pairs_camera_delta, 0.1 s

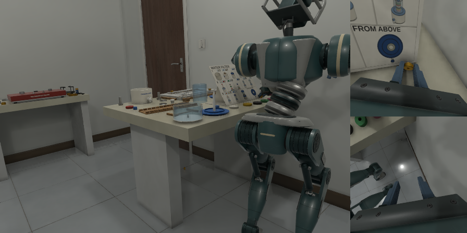R 933 -239 1456, -9 88 47, 88 -15 45, 48. L 648 -158 1838, -21 39 90, 95 -12 27, 24. Base. Camera 1055, -6 -97 -22

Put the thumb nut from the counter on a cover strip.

R: position x=+0 y=+0 z=+0 rotation rx=+0.0 ry=+0.1 rz=-0.1 | L: position x=+3 y=-19 z=-19 rotation rx=+0.1 ry=+0.0 rz=+0.0 grip=-24
